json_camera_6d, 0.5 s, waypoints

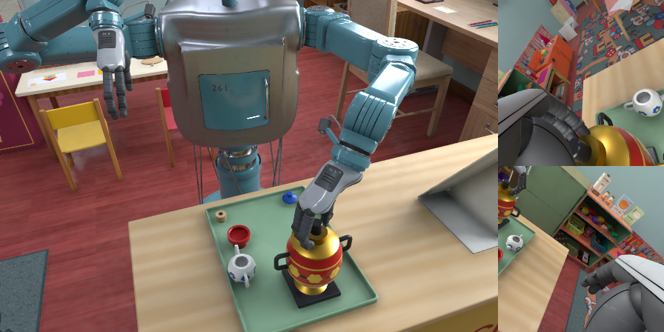R -262 -143 806, 3 79 61, 9 61 -79, 96, tips 15 -12 123, 21 106 124, 4 106 125. L 118 116 687, 3 79 61, 70 -45 55, 39, tips 16 -18 124, 22 -72 125, 4 -72 126. Base. Camera 682, -3 -79 -61
{"right": {"position": [-0.262, -0.143, 0.806], "rotation": [0.995, -0.081, 0.050, 0.089, 0.609, -0.788], "gripper": 0.096, "thumb": [0.015, -0.012, 0.123], "index": [0.021, 0.106, 0.124], "middle": [0.004, 0.106, 0.125]}, "left": {"position": [0.118, 0.116, 0.687], "rotation": [-0.710, -0.410, 0.573, 0.703, -0.452, 0.549], "gripper": 0.039, "thumb": [0.016, -0.018, 0.124], "index": [0.022, -0.072, 0.125], "middle": [0.004, -0.072, 0.126]}, "base": [0.000, 0.000, 0.000]}

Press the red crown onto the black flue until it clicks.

{"right": {"position": [-0.262, -0.143, 0.806], "rotation": [0.995, -0.081, 0.050, 0.089, 0.609, -0.788], "gripper": 0.096, "thumb": [0.015, -0.012, 0.123], "index": [0.021, 0.106, 0.124], "middle": [0.004, 0.106, 0.125]}, "left": {"position": [0.099, 0.086, 0.681], "rotation": [-0.710, -0.410, 0.572, 0.703, -0.451, 0.549], "gripper": 0.068, "thumb": [0.016, -0.005, 0.125], "index": [0.022, -0.087, 0.125], "middle": [0.004, -0.088, 0.125]}, "base": [0.000, 0.000, 0.000]}
